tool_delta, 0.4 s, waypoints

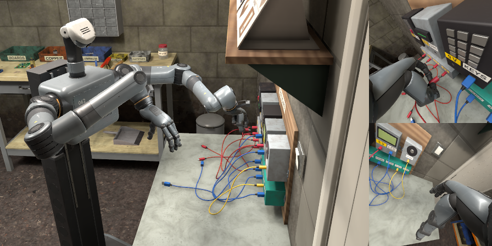R -93 661 1188, 0 100 0, 84 0 -54, 96, tips 17 -13 122, 29 106 123, 6 107 125, -18 107 121. L 236 808 1521, 16 97 -17, -37 -10 -93, 1, tips 26 -34 107, 25 -56 109, 6 -45 63, -13 -42 57. Base. Camera 1002, -1 45 89, 100 3 0

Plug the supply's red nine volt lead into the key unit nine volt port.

R500499500 L523492507502500498499t501482491i499517488m500500499r500501501 B500500500
